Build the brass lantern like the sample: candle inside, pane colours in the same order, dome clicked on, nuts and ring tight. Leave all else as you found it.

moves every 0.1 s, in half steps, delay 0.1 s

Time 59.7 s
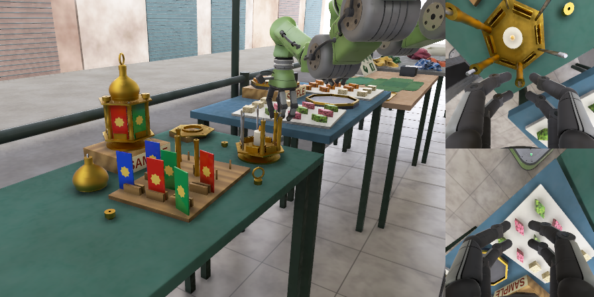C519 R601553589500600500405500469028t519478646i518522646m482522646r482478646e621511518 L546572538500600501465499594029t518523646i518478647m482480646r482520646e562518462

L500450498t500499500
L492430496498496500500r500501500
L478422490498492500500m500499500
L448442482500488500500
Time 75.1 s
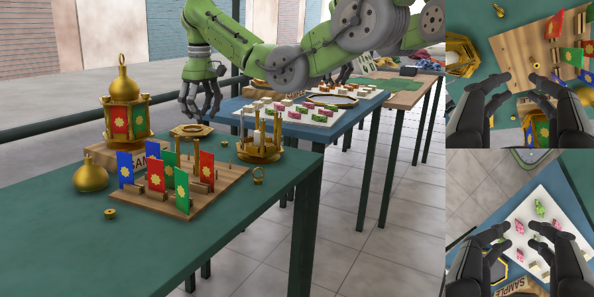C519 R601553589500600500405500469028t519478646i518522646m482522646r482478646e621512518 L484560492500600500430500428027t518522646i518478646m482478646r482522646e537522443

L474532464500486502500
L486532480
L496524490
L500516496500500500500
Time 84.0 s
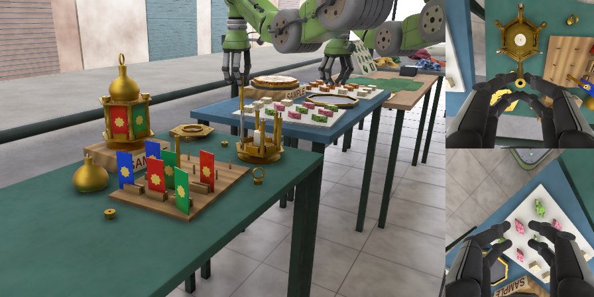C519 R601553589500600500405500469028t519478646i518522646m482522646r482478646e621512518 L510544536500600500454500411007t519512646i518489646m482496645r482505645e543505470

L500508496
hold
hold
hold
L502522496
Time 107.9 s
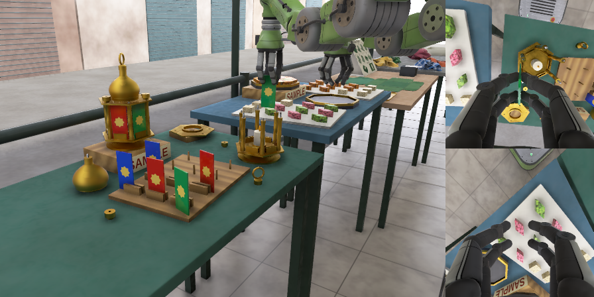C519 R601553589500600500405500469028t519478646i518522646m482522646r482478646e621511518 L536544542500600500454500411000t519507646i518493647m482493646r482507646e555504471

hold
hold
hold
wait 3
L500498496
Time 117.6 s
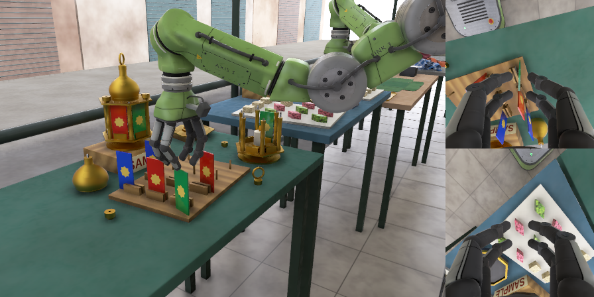C519 R601553589500600500405500469028t519478646i518522646m482522646r482478646e621511518 L477569433500600500426500432024t519520646i518480647m482480646r482520646e550524415

L504536498
L504538498t500496500m500504500
L502528500500500500500t500498499i500504498m500504499r500496499
L500518500t500491497i500514495m500514495r500486495
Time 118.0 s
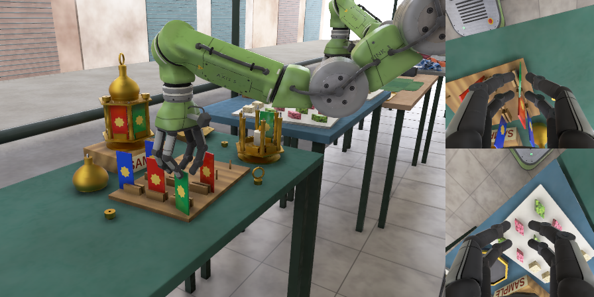C519 R601553589500600500405500469028t519478646i518522646m482522646r482478646e621511518 L478575433500600500426500432016t519516646i518484647m482484646r482517646e551527415

L500512498t500499499i500503499m500502499r500498499
L502506498t500493497i500511496m500510496r500490496
Lt500504502i500492503m500493503r500506503
Li500493503m500494503
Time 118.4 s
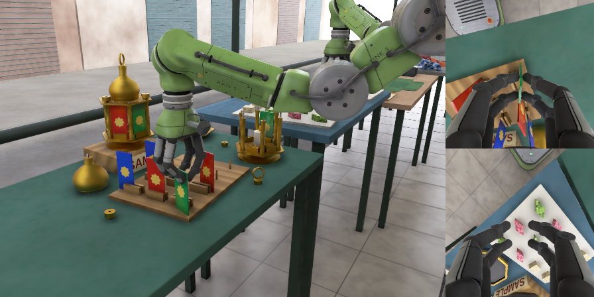C519 R601553589500600500405500469028t519478646i518522646m482522646r482478646e621511518 L478578433500600500426500432003t519512644i518492644m482491644r482510644e552528415

Lt500505503i500491504m500492504r500507504
Lt500502501i500496501m500497501r500503501
Lt500497500i500503500m500503500r500497500
Lt500494500i500506500m500506500r500494500
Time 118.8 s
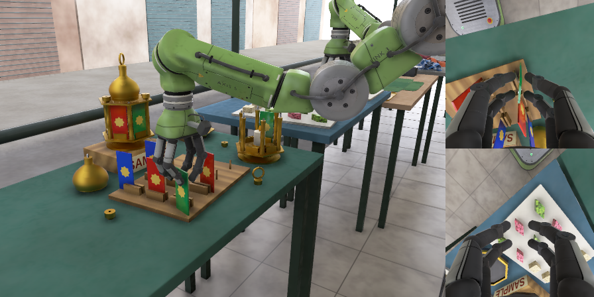C519 R601553589500600500405500469028t519478646i518522646m482522646r482478646e621511518 L478578434500600500426500432014t519515647i518485647m482485647r482515647e552528415

Lm500506500
Lt500495500i500506500m500506500r500494500
Lt500495500i500506500m500506500r500494500
Lt500495500i500506500m500506500r500494500
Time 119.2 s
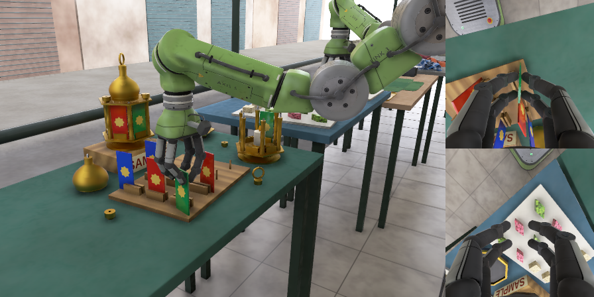C519 R601553589500600500405500469028t519478646i518522646m482522646r482478646e621511518 L478578434500600500426500432003t519509647i518490647m482490647r482510647e552528415

Lt500492495i500513493m500513493r500487493
Lt500484490i500525485m500525485r500476485
Lt500479486i500532478m500532478r500468478
L500500498t500479488i500530480m500530480r500470480
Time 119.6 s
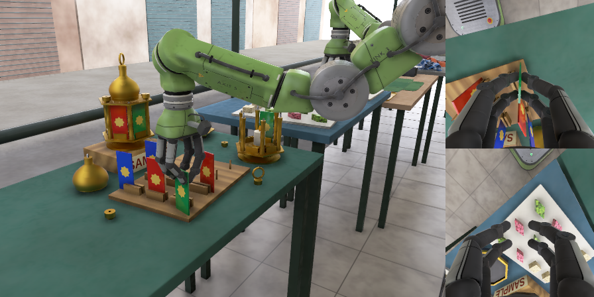C519 R601553589500600500405500469028t519478646i518522646m482522646r482478646e621511518 L478578434500600500426500432000t519507646i518493647m482493647r482507647e552528415

Lr500470481
Li500529481
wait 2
L502478498
L502454498
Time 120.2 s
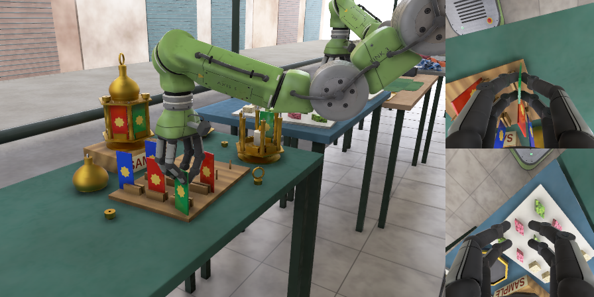C519 R601553589500600500405500469028t519478646i518522646m482522646r482478646e621511518 L478578433500600500426500432000t519507646i518493646m482493646r482507646e552528415

L502432498
L502418500
L500402500
L502398504500498498500
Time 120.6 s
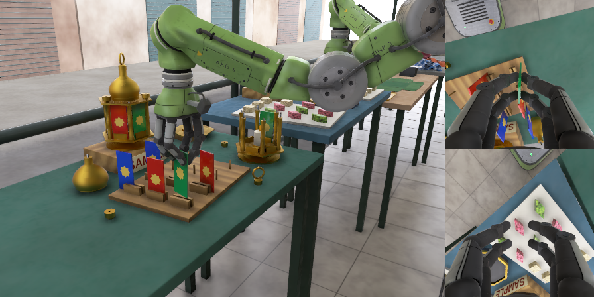C519 R601553589500600500405500469028t519478646i518522646m482522646r482478646e621511518 L478565433499600500426500432000t519507646i518493646m482493646r482507646e550523415

L516410526498494498500
L532432554498490500500
L544460576500488500500
L552478590500486498500
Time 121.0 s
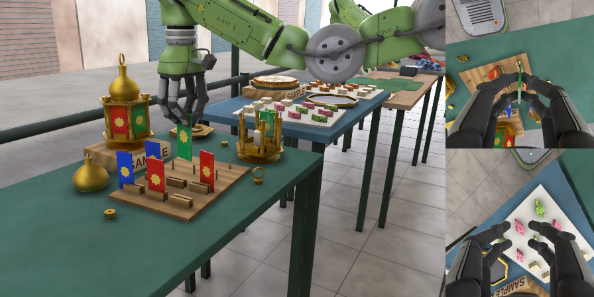C519 R601552589501600500405500469028t519478646i518522646m482522646r482478646e621511518 L481546439499600500429499429000t519507646i518493646m482493646r482507646e550511417

L554488594500486498500
L554488596502486498500
L554490594502488498500
L554488594502488500500
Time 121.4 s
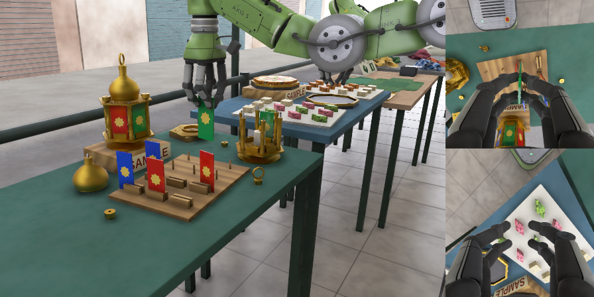C519 R601553589500600500405500469028t519478646i518522646m482522646r482478646e621511518 L492543459500600499437499423000t519507646i518493646m482493646r482507646e553508422

L554490594502486500500
L554488594502486498500
L554490594502488498500
L552488592502488500500
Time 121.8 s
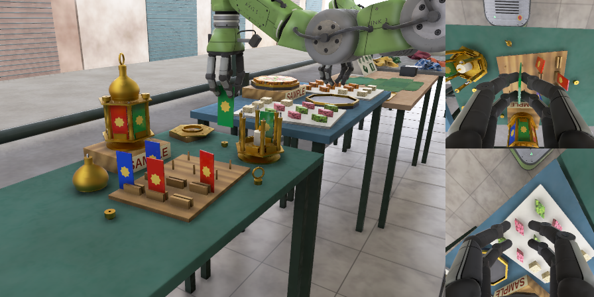C519 R601553589500600500405500469028t519478646i518522646m482522646r482478646e621511518 L503541480500600499445499417000t519507646i518493646m482493646r482507646e553506429

L550490590502488500500e498486552
L550490588502488500500e500480552
L546492580502492500500
L538496568502496500500
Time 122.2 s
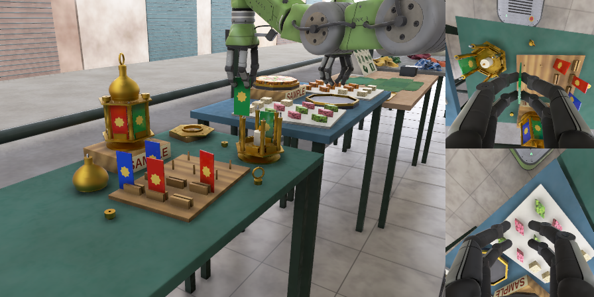C519 R601553589500600500405500469028t519478646i518522646m482522646r482478646e621511518 L514539500500600499452499412000t519507646i518493646m482493646r482507646e553502439

L528510550
L520520534
L510524514
L502522502
